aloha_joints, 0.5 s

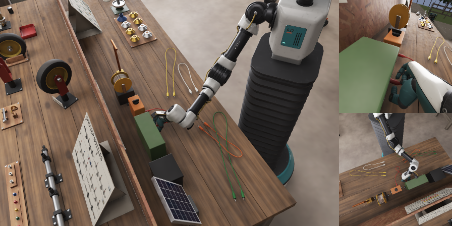R joints 29 17 49 -24 -83 138, 476 -525 36, 33 -22 -92, -70 -71 -8, 10, tips 17 29 107, 18 66 108, 7 43 73, -10 41 62, -21 40 57. Torso joints 453. Base. Camera 1268 3 1313, -55 -31 -78, -43 90 -5
[0.513, 0.303, 0.848, -0.411, -1.457, 2.401, 0.11, 0.017, 0.029, 0.107, 0.018, 0.066, 0.108, 0.007, 0.043, 0.073, -0.010, 0.041, 0.062, -0.021, 0.040, 0.057, 0.453, 0.000, 0.000, 0.000]

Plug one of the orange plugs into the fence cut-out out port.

[0.478, 0.309, 0.953, -0.397, -1.525, 2.377, 0.11, 0.017, 0.028, 0.107, 0.017, 0.065, 0.107, 0.007, 0.043, 0.074, -0.010, 0.041, 0.066, -0.022, 0.039, 0.060, 0.453, 0.000, 0.000, 0.000]
